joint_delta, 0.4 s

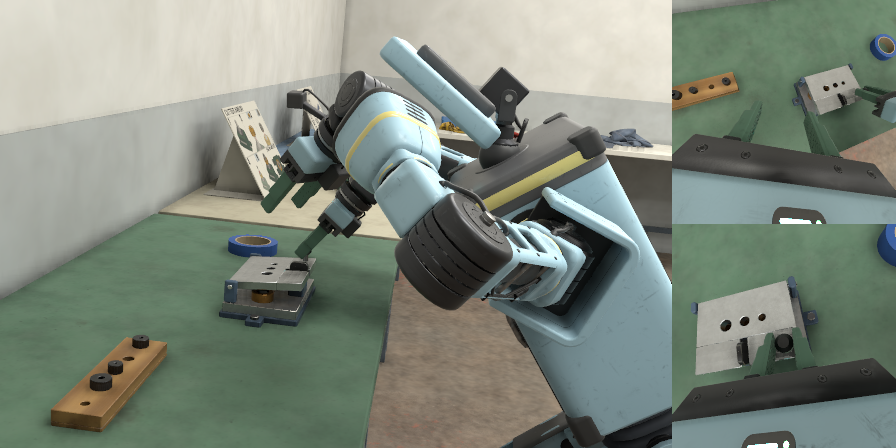R joints 139 25 -93 127 -115 92 102, 485 -57 93, 62 1 -78, 1 -100 -1, 24. L joints 148 66 -75 127 -83 80 36, 474 230 241, 56 -31 -77, -49 -87 -1, 60. Torso joints 285. Base. Camera 264 1355 473, 11 -97 -22, -99 -14 9

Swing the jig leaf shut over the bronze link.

R499499491505489500511496 L498500499502498498501500 T502 B500500500
